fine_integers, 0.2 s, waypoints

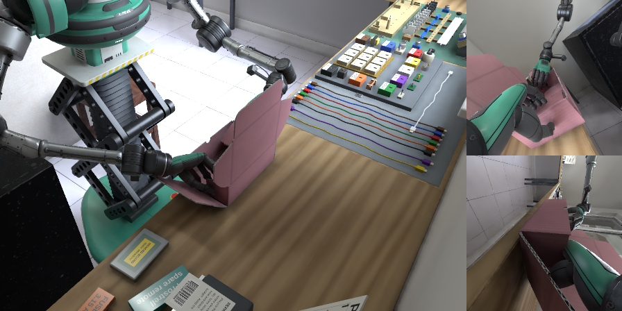R 500 -109 798, 81 13 -57, -9 99 10, 0, tips 15 37 124, 21 48 125, 4 49 125, -12 51 120, -28 49 109. L 459 101 821, 2 -43 -90, -3 90 -43, 44, tips 15 -20 124, 21 -77 125, 4 -81 125, -12 -78 122, -27 -80 109. Base. Camera 942 -649 1535, -43 61 -67, 81 59 2
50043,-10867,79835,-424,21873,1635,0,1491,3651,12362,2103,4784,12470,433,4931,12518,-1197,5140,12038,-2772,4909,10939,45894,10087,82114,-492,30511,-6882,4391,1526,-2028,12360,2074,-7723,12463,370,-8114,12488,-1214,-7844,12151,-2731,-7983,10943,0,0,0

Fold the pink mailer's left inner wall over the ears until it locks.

50065,-10836,79313,-431,21898,1625,0,2290,6658,10960,1792,2404,11076,481,4226,12192,-1179,5030,11944,-2738,4855,10935,46018,10111,80411,-495,30893,-5065,3674,1526,-2328,12360,2103,-7406,12517,370,-7814,12488,-1214,-7344,12151,-2731,-7483,10943,-2,-8,4
